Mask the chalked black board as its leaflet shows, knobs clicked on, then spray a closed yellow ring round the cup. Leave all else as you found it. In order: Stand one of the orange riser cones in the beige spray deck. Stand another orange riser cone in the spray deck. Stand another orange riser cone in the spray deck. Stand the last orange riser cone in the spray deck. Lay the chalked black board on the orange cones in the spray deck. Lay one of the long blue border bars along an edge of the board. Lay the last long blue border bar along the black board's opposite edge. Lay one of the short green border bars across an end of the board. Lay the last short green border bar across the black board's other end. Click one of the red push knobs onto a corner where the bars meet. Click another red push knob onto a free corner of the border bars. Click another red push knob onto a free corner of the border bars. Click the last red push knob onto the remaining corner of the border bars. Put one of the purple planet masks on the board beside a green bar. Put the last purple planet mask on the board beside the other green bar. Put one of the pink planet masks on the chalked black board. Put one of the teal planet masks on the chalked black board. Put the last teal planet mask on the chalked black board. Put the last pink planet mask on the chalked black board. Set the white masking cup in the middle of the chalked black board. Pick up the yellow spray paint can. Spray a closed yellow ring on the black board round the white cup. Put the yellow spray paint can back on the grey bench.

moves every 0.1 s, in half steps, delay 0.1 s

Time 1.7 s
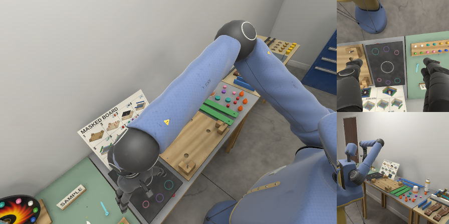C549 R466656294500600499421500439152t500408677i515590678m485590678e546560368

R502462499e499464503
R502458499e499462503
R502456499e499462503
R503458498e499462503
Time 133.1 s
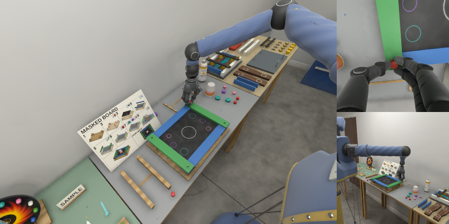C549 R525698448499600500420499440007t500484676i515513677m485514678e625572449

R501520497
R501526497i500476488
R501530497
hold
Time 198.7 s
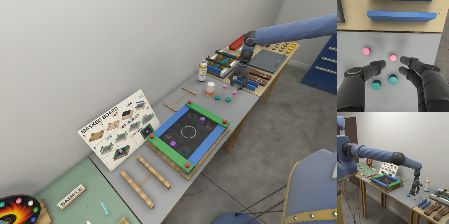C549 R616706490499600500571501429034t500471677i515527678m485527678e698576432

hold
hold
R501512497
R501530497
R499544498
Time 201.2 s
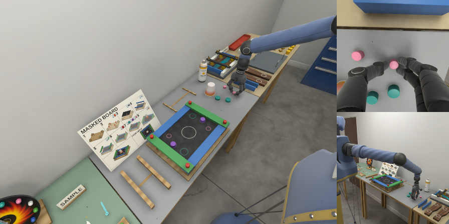C549 R616720490499600499571500429018t500479676i515521678m485519678e692578435

Ri500496501m500500499
Ri500496500
Rt500505498i500499499m500497499
Rt500511496i500496497m500493498
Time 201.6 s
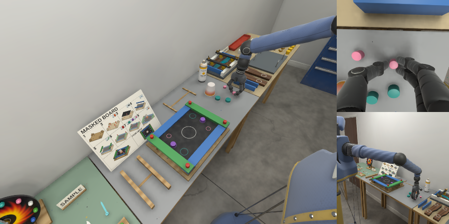C549 R616720490499600499571500429017t500479677i515517679m485519678e692578435

Ri500497498
Rt500509497i500494498m500493498
R500486496t500509497i500493498m500492498
R499466494
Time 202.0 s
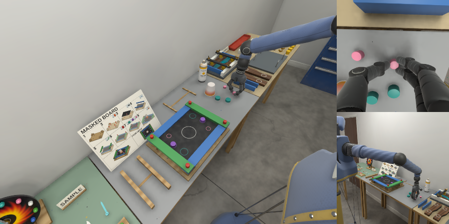C549 R616720490499600499571500429013t500482676i515517678m485518677e692578435

R493448485
R480434470
R470426455t500510497m500491497
R461424444t500511496i500492497m500490496
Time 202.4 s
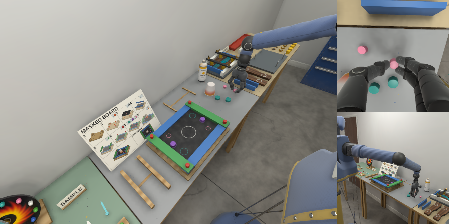C549 R614710487499600499571500429013t500482676i515517678m485517678e696577433

R455428436500504500500t500512495i500491496m500489496
R451436431497510499500t500513495i500490496
R445448424497518499500
R441462419499524498500m500489496
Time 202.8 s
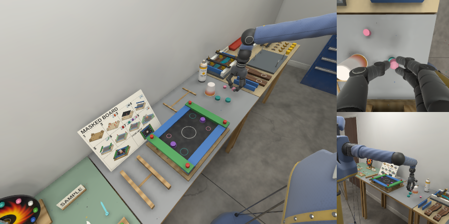C549 R605695474499600500568501427012t500482676i515517677m485517678e698576431

R442476416500530500500
R442488420498534501500
R445496421497536499500
R446498423497536499500
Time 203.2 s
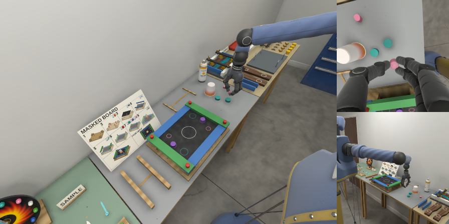C549 R594690459499600500553501415012t500482676i515517677m485517678e693575434

R446498423498536501500
R447498424500536500500
R446496423500536500500
R446496423498534501500
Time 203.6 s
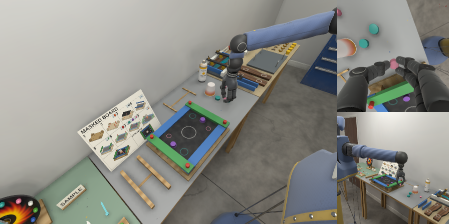C549 R582690443499600500528500404012t500482676i515517677m485517678e683576439

R446496423498534501500
R448498422500536500500e433480524
R448498422500536500500e427474523
R441496419498540501500e422482521
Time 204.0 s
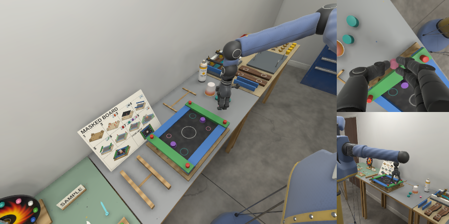C549 R570690425500600500500500400012t500482676i515517677m485517678e670577443

R444498419498538501500
R448496422500536500500
R451502427500532500500
R452508433498528501500t500512495m500488495e422494510
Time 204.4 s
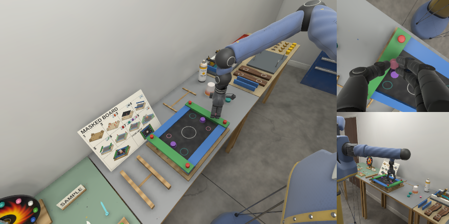C549 R557690408500600500472500404012t500482676i515517677m485517678e651575448

R465516446498518501500e436486506
R478520464500508500500e458496504
R489516478500504500500t500510496i500492497m500490496
R497506490t500508497i500494498m500492497
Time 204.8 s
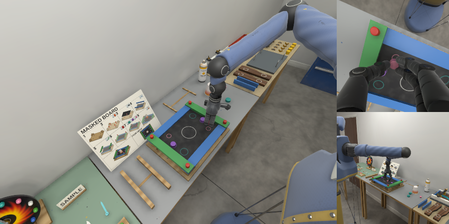C549 R549694397500600500458500409012t500482676i515517677m485517677e635573449

R500500496
hold
hold
R501516497498500501500
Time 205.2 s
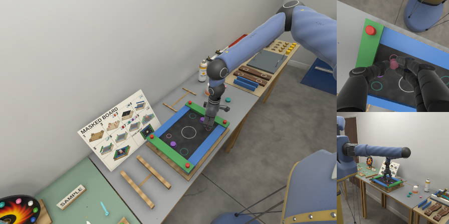C549 R549695396500600500457500410013t500482676i515517677m485517677e633574449

R501534497
R502538496t500509497m500491497
R501530497499500503500t500508497
R501516497
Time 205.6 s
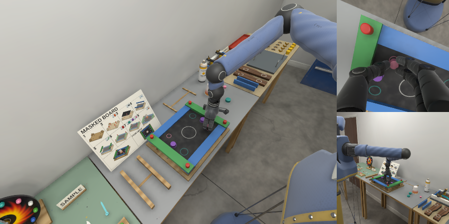C549 R548700396499600499457499410013t500482676i515517677m485517677e633577449

hold
Rt500509497
hold
Rt500506498i500496499m500494498
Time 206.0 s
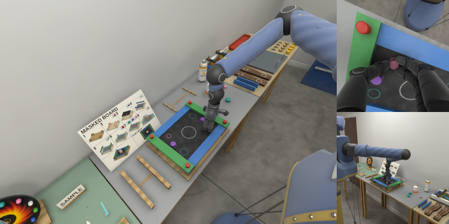C549 R549704396498600499457498410013t500482676i515517677m485517677e634579449

Rt500502499i500498499m500498499
Rt500499500i500501500m500501500
Rt500498500i500502500m500502500
Rt500497500i500504500m500503500
Rt500496500i500505500m500504500
Rt500494500i500507500m500507500
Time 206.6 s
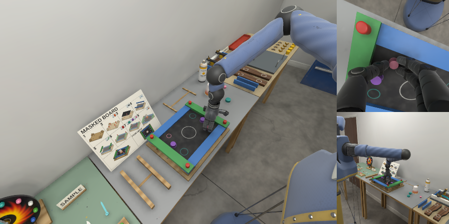C549 R549704396498600499457498410019t500478676i515520678m485519677e634579449

Rt500495500
hold
hold
R501494497
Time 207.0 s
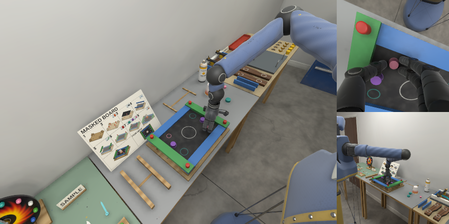C549 R549704396498600499457498410030t500473676i515526678m485525677e634579449

R499480498
R502464499
R507452503
R514448515e534472498
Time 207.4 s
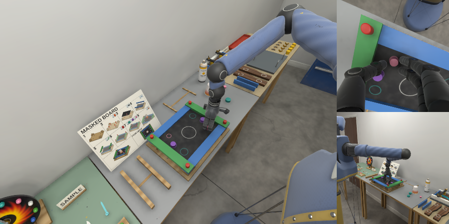C549 R549700396498600499457498410030t500473676i515526678m485526677e635577449

R528456539
R546472565
R558486580501500497500
R563494586
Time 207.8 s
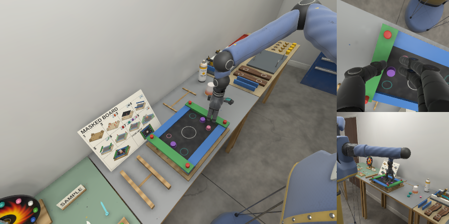C549 R556691407498600499457498410030t500473676i515526678m485526677e648573448

R561498585e594498481
R561498585e587498478
R561496585e582502476
R562498584e576506475
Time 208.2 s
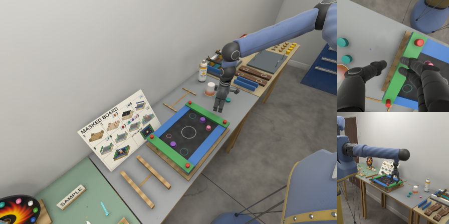C549 R568691424499600498457498410030t500473676i515526678m485526677e668573444

R561496585503500498500
R561498585
R561500585
R561504585
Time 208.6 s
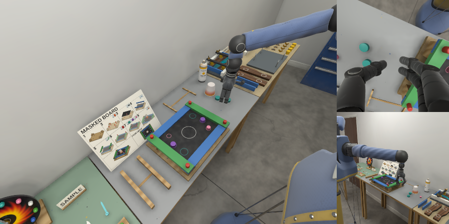C549 R581691444499600499457499410031t500473676i515526678m485526677e683574439

R560518580
R554534575
R545544564
R537546550
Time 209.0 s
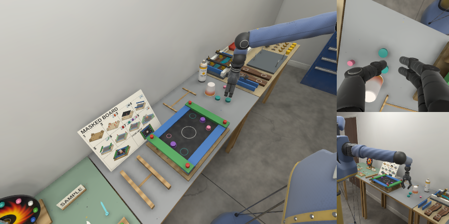C549 R594696462499600499457499410031t500473676i515526678m485526677e692575435

R527540533
R517528520
R507512508
hold
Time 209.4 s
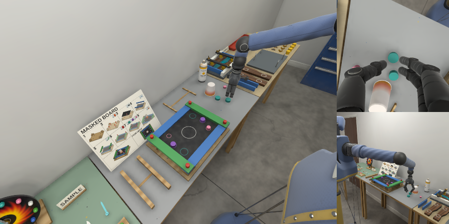C549 R600705471499600499457499410031t500473676i515526678m485526677e692576435

hold
hold
R500514496t500495500i500505500m500505500
R500532496t500490500i500510500m500510500
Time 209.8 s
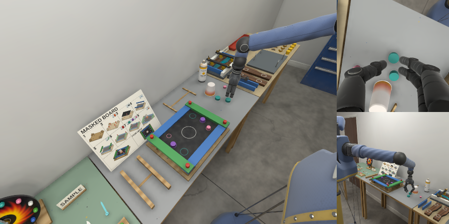C549 R601706471499600500457500410031t500473676i515526678m485526677e692576434

R498546497
R499550498e473504514
R501542497
R501528497
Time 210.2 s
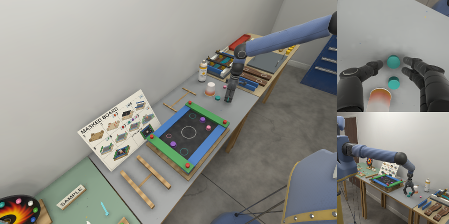C549 R600717471500600500457500410050t500463676i515535678m485535678e688578436

R501514495
hold
hold
R501496497
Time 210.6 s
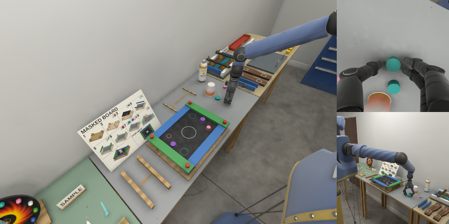C549 R600720471500600500457500410050t500463676i515536678m485536678e687578437

Rt500504500i500497500m500497500
Rt500505500i500496500m500496500
hold
Rt500505500i500496500m500496500
Rt500505500i500496500m500496500
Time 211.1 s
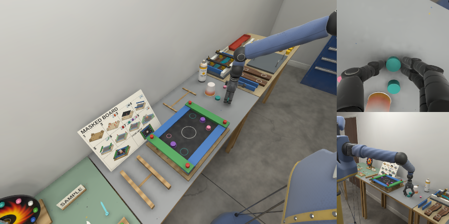C549 R600720471499600500457500410043t500467676i515533678m485533677e687578437

Rt500505500i500496500
Rt500505500i500496500m500496500
Rt500505500i500496500m500496500
Rt500501500i500496500
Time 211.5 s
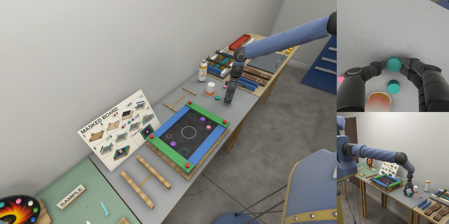C549 R600720471499600500457500410033t500473676i515528678m485529677e687578437

Rt500502499i500499500m500499500
Rt500508498i500495499m500496499
Rt500514495i500492497m500492497
R501494497t500515495i500490497m500490497
R500476496t500514495i500489497m500489497
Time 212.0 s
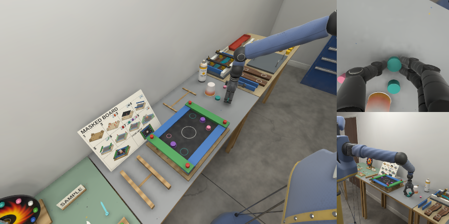C549 R600720471499600500457500410029t500475676i515527678m485527678e687578437

R495454491
R483436475i500489497m500489497
R468426459
R459422448
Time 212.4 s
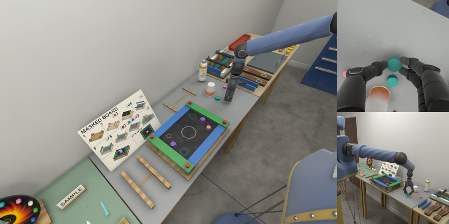C549 R599712469499600500457500410028t500476676i515527678m485527677e689577436

R452422440
R443430432499494498500
R440442424499488498500
R434458418497482499500
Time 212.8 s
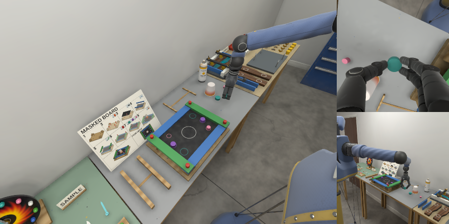C549 R589696457499600501459500409028t500476676i515527678m485527677e688575437

R432474415498478501500
R429488410500474500500
R429494410499472498500
R430496411497470499500
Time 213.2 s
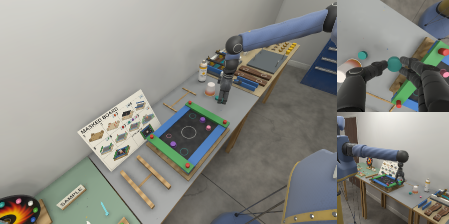C549 R574690439499600501474500403028t500476676i515527678m485527677e676575441

R430498411498470501500
R430498411500470500500
R432496410500470500500
R432496410498470501500
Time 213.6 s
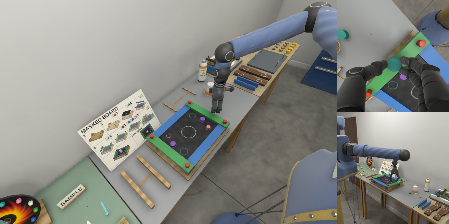C549 R559690420500600501496501400028t500476676i515527678m485527677e657576446

R430496411498470501500
R430498411500470500500
R430498411500470500500
R429498410498470501500
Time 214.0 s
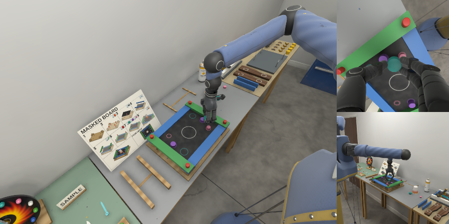C549 R543690401500600501519501402028t500476676i515526678m485527677e634579449

R432496410498470501500
R433496412500470500500
R432496410501472502500
R429498410499472503500
